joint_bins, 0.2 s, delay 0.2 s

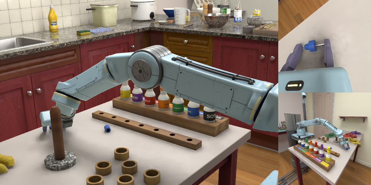R joints -7 72 1 47 -53 36 -127, 869 38 16, 60 -27 -75, -40 -92 1, 56. Torso joints 523. Camera -103 737 506, 63 -71 -31, -76 -65 -3

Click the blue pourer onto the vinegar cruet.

128 128 128 128 128 128 128 61 128
